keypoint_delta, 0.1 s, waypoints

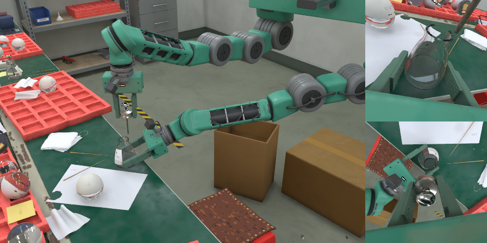R -192 531 978, -3 100 -2, -100 -3 2, 39. L -216 670 961, -90 35 -25, -27 0 96, 70. Base. Camera 690, -2 49 87, 100 4 0

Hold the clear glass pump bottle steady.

R499500499488499502516501502 L500500500504500486496500515 B500500500
